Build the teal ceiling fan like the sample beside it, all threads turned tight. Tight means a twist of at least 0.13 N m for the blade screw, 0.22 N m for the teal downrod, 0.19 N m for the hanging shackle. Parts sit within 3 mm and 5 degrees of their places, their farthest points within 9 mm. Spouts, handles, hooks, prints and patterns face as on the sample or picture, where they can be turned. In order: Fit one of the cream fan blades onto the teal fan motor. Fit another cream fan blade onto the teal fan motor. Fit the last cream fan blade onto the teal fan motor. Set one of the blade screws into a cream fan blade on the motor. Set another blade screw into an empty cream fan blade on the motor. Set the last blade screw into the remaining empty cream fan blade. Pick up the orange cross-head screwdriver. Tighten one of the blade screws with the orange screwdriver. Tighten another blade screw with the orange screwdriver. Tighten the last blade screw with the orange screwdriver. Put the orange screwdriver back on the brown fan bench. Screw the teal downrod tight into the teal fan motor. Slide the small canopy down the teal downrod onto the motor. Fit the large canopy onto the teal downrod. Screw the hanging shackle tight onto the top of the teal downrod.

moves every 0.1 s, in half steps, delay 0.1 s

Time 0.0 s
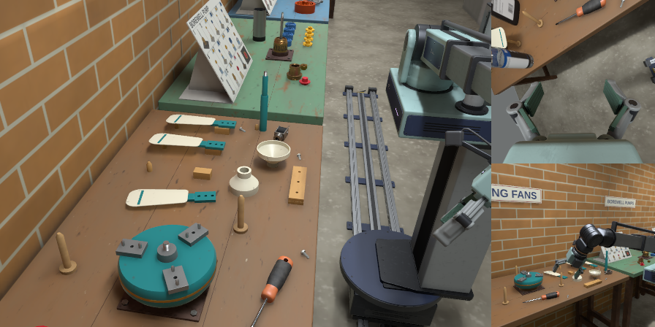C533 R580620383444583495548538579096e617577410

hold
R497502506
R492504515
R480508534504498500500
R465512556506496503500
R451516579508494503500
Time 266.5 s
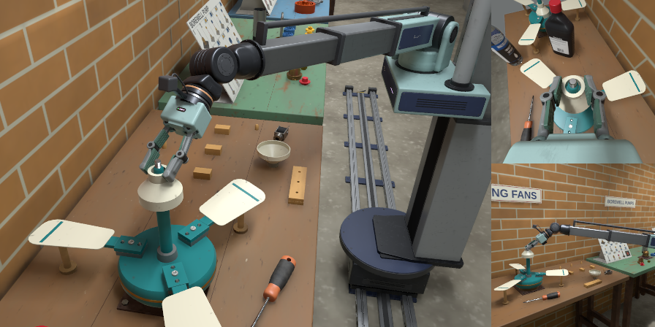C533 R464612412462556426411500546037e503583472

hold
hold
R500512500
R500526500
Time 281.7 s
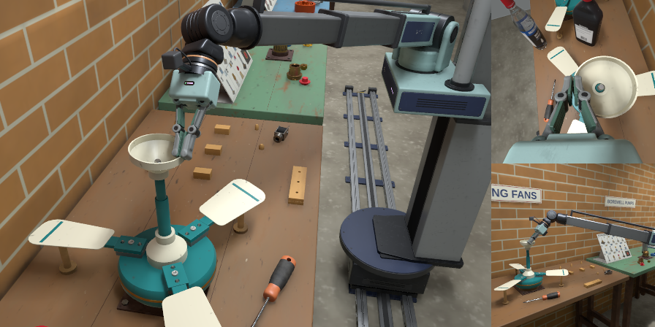C533 R476600409486570430405510529002e501565466

R496510499501500494500
R494512499501500490500
R494520499502500486500
R494528499502500486500
R496540499502502488500
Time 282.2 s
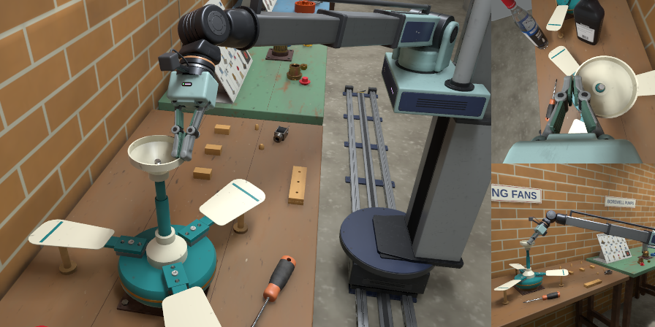C533 R475601409489571430405513529002e499565466

R496548499
R498554500
R498552500
R498544500
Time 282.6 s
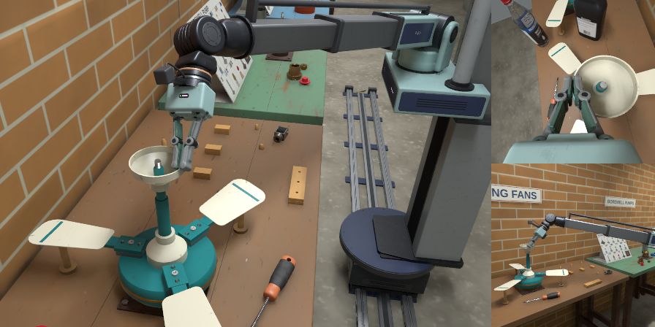C533 R475607409491571430406517530002e497570466

R498536500
hold
hold
hold
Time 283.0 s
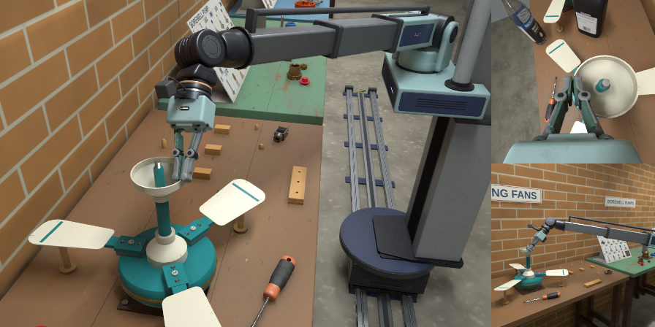C533 R475612409491571430406517530002e497575466

R498508500502500500500
R500506500502500502500
R500504502501500506500
R502500502501500510500
R502498502501500510500
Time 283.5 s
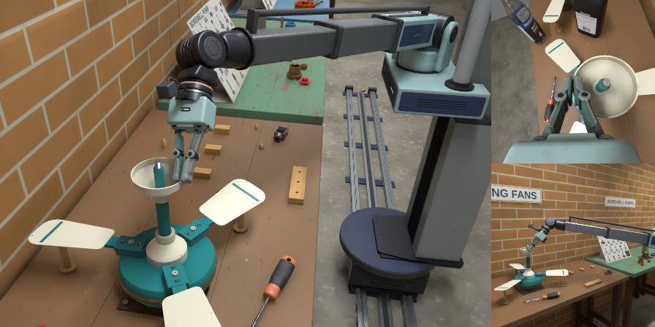C533 R475612409490571431406515529002e498575466

R500498502499500508500
R500496502499500506500
hold
hold
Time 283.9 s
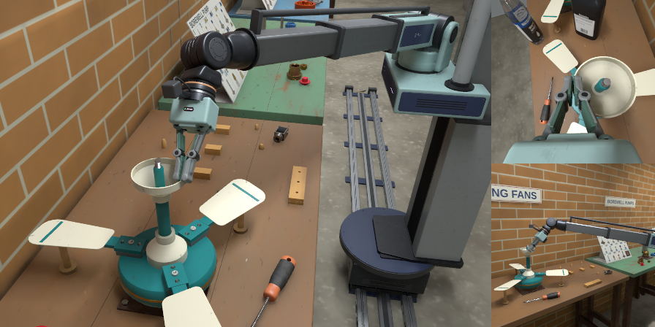C533 R475612409487570430405511529002e500575466

hold
R500498502500500500513
hold
hold
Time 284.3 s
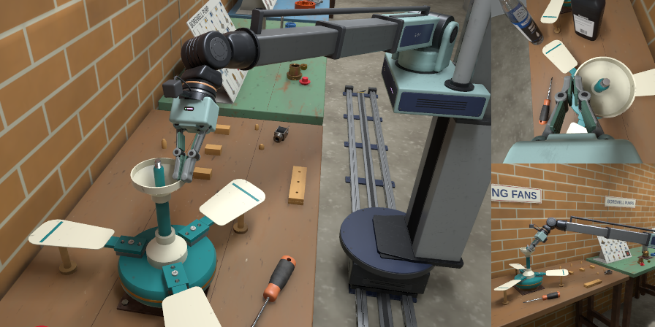C533 R475612409486570430405510529005e500575467

hold
hold
hold
R502492502500500500540
R503478508500500500540
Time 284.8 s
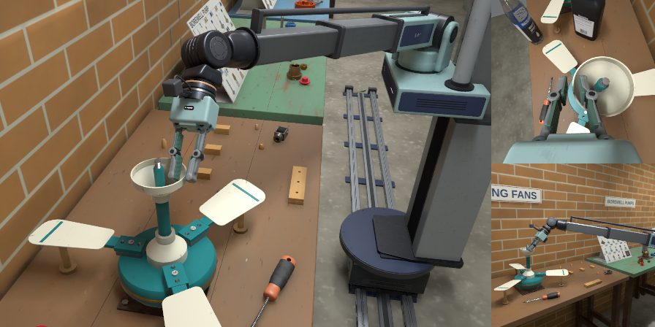C533 R475611409486570430405510529019e500575467

R506454519500500500533
R506438531
R509432552501494504500
R519440567503486508500
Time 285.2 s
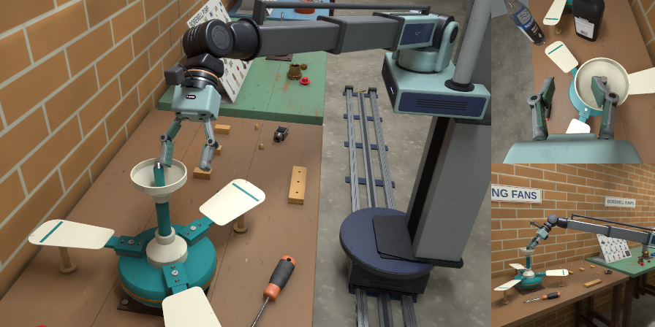C533 R476605412486570430405510529063e501570469

R530454581504474515500
R531466591504466517500
R532476595504462519500
R536486597505460521500
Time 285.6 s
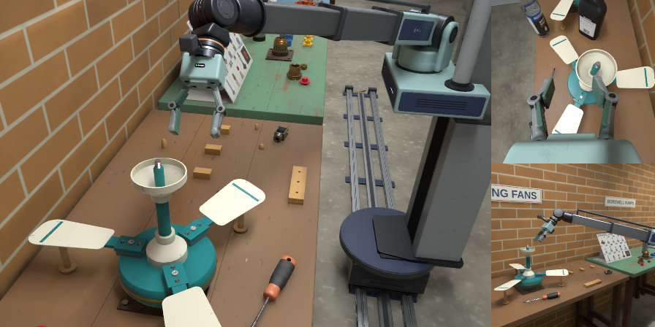C533 R480596424490571430402503517063e503561481

R536490597505458521500
R535494599505458521500
R536496597505458521500
R535500599507458521500
